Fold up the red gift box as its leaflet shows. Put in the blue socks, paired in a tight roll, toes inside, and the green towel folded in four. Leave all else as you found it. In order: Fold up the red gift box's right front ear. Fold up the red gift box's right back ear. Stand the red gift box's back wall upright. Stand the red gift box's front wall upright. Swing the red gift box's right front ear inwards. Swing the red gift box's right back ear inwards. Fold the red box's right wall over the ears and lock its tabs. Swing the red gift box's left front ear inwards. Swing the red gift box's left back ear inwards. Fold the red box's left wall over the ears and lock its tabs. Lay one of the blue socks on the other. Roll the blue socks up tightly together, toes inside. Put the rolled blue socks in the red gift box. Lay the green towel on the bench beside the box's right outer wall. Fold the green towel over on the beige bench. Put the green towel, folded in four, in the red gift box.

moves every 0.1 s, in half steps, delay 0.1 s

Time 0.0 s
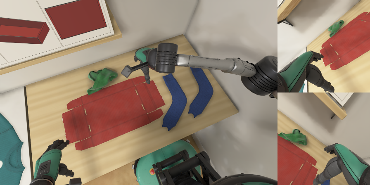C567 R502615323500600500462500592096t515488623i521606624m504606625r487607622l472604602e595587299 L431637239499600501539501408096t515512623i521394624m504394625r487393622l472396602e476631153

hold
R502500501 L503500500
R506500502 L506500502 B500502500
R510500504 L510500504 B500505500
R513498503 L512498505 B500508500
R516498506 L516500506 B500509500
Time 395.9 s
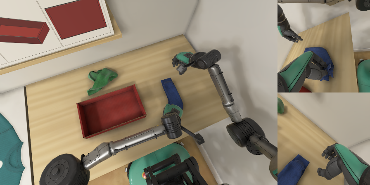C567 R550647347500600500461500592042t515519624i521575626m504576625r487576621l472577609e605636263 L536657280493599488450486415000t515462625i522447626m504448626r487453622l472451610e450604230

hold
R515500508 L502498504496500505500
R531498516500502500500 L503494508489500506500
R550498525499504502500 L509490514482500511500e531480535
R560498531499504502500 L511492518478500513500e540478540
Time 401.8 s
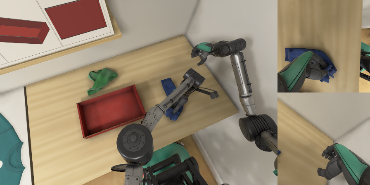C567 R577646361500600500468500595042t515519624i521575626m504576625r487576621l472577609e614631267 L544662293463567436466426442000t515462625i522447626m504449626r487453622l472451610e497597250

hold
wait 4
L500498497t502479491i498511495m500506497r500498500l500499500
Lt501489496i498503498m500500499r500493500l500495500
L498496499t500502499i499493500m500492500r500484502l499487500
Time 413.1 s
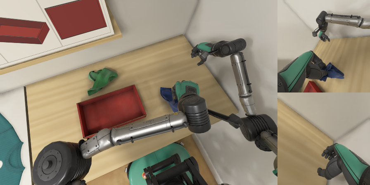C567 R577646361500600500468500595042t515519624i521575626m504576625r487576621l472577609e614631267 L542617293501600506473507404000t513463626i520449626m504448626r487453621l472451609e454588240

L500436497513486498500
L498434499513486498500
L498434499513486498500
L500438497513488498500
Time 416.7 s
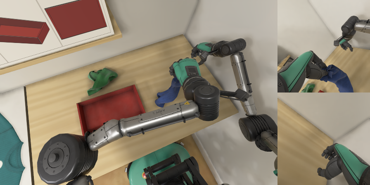C567 R577646361500600500468500595042t515519624i521575626m504576625r487576621l472577609e614631267 L538607314499595532502532405000t513463626i520449626m504448626r487453621l472451609e460583244

L496548541506494500500e512518505
L497548540507494501500e514516505
L497548540507494501500e514518505
L494546540506494500500
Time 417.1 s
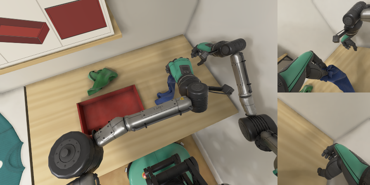C567 R577646361500600500468500595042t515519624i521575626m504576625r487576621l472577609e614631267 L537617322497594535505535407000t513463626i520449626m504448626r487453621l472451609e462587245

L494546540506494500500
L496544541506494500500
L496546541507494501500
L497546540507494501500
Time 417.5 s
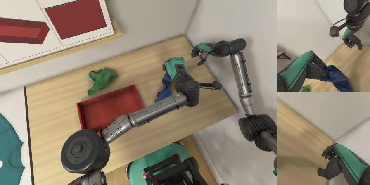C567 R577646361500600500468500595042t515519624i521575626m504576625r487576621l472577609e614631267 L536627331496592538509539408000t513463626i520449626m504448627r487453621l472451609e466591246

L496544541507492501500
L496544541506494500500e529512507
L496546541506494500500
L496544541507494501500
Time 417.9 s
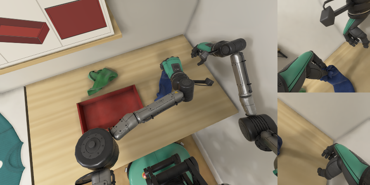C567 R577646361500600500468500595042t515519624i521575626m504576625r487576621l472577609e614631267 L535636340493591542513542410000t513463626i520449626m504448627r487453621l472451609e472595247

L497546540507494501500
L496544541507494501500
L494544543507494501500e545536497
L494542543507492501500
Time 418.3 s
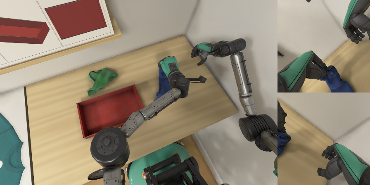C567 R577646361500600500468500595042t515519624i521575626m504576625r487576621l472577609e614631267 L534646349491589545517546413000t513463626i520449626m504448627r487453621l472451609e479599248

L494544540507492501500
L496534531
L497524521506498500500
L498510511503498500500
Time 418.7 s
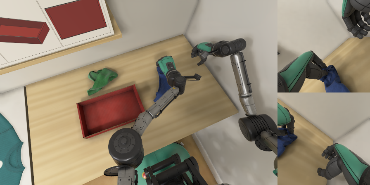C567 R577646361500600500468500595042t515519624i521575626m504576625r487576621l472577609e614631267 L533654356488587548520549415000t513463626i520449626m504448627r487453621l472451609e490604247

hold
hold
L500498500
hold
L500498500503500500500
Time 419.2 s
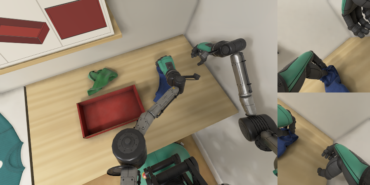C567 R577646361500600500468500595042t515519624i521575626m504576625r487576621l472577609e614631267 L532655357488587548520550416000t513462626i520449626m504448627r487453621l472451609e492605247

L501500496504500501500
L504504490507500501500
L503506484511502502500
L503506481514502502500
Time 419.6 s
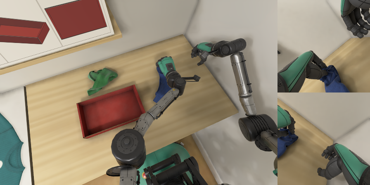C567 R577646361500600500468500595042t515519624i521575626m504576625r487576621l472577609e614631267 L533655356487585551520553418000t513462626i520449626m504448627r487453621l472451609e492605247

L503508481516502503500e488526487
L506508481516502503500e493530483
L504510480516502503500e493528483
L503508481514502502500e493524483
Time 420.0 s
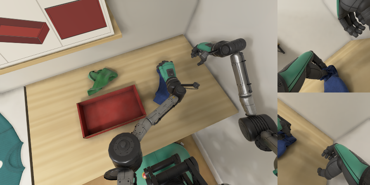C567 R577646361500600500468500595042t515519624i521575626m504576625r487576621l472577609e614631267 L533656353486578560517562424000t513462626i520449626m504447627r487453621l472451609e489610244

L505510483513502503500e495526485
L505512483513502503500e498526485
L505516483514504502500e498526485
L505514483514504502500e499522483
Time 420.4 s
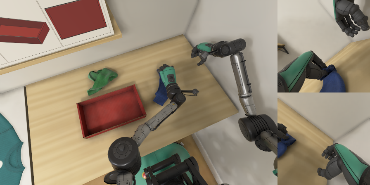C567 R577646361500600500468500595042t515519624i521575626m504576625r487576621l472577609e614631267 L534658350485572568515569429000t513462626i520448626m504447627r487453621l472451609e488615241

L503512484511502502500e500520484
L504506490507502501500e502516489
L501504496
hold
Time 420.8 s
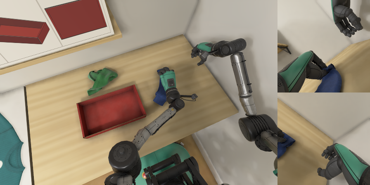C567 R577646361500600500468500595042t515519624i521575626m504576625r487576621l472577609e614631267 L535660347486567573513574434000t513462626i520448626m504447627r487453621l472451609e488619238

hold
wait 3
Lt504480492i500510496m500504497r500496501l499496501
Lt503495497i501496500m500495498r500492500l499491501
Lt502506499i501490500m500490499r500488500l499486500
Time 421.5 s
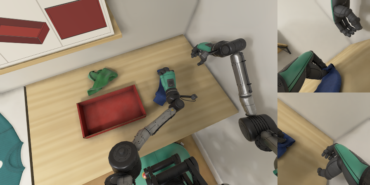C567 R577646361500600500468500595042t515519624i521575626m504576625r487576621l472577609e614631267 L535661347486567573512574434000t513463625i520449626m504447626r487451622l472449610e488619238

Lt502507499i501486500m501490499r500486501l500487500
Lt502509500i501489498m500493500r500491500l501493499
Lt501504500i500494499m500498500r500495500l501496500
Lt500501500i500499500
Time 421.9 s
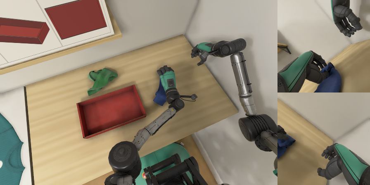C567 R577646361500600500468500595042t515519624i521575626m504576625r487576621l472577609e614631267 L535661347486567573512574434019t515470624i521436625m504436625r487437622l472435609e488619238

Li500501500l500499500
hold
Li500501500
hold
L501498498
L501498493
L502498486
L503496479
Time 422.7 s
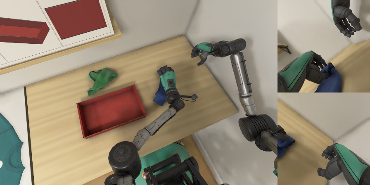C567 R577646361500600500468500595042t515519624i521575626m504576625r487576621l472577609e614631267 L535660347486567573512574434018t515470624i521436625m504437625r487436622l472434609e487620238

L504494474
L505490473497500500500
L505490473
L504488474496500499500
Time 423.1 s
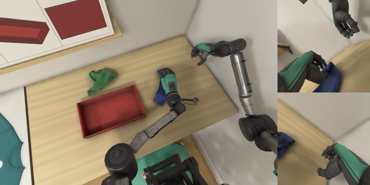C567 R577646361500600500468500595042t515519624i521575626m504576625r487576621l472577609e614631267 L536659342486568572512574434018t515470624i521437625m504437625r487436622l472434609e484621236

L500486476493500499500
L499482480491500498500
L497482482491500498500
L497480482491500498500
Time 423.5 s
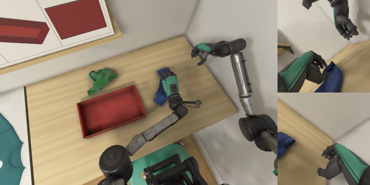C567 R577646361500600500468500595042t515519624i521575626m504576625r487576621l472577609e614631267 L536657337487571569513571430018t515470624i521437625m504437625r487436622l472434609e480621235

L496476483490502499500
L493472486490502499500
L491472486492502501500e476486503
L492476491493500499500e480486504
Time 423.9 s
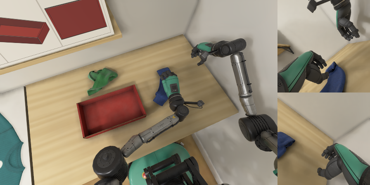C567 R577646361500600500468500595042t515519624i521575626m504576625r487576621l472577609e614631267 L536652333488575565513566426018t515470624i521437625m504437625r487436622l472434609e475621234

L494482495496500499500
L497490497
hold
hold
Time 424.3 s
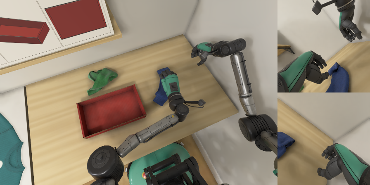C567 R577646361500600500468500595042t515519624i521575626m504576625r487576621l472577609e614631267 L534649332489578562513563424018t515470624i521437625m504437625r487436622l472434609e472619235

hold
L489486488494502500500
L474472475489502498500
L458456460483500495500
R498498499 L449452452479500497500e436476482
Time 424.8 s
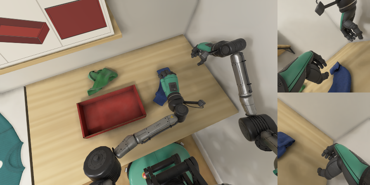C567 R577646361500600500468500595042t515519624i521575626m504576625r487576621l472577609e614631267 L532646329490580559513560421018t515470624i521437625m504437625r487436622l472434609e469618234

R490498499498500499500 L441450449476502497500e431470479
R480496498496500499500 L438454449476502497500e432470475
R469494496494500498500 L434462448477500496500e435474467
R463492497491500498500 L432466451479500497500e437472463
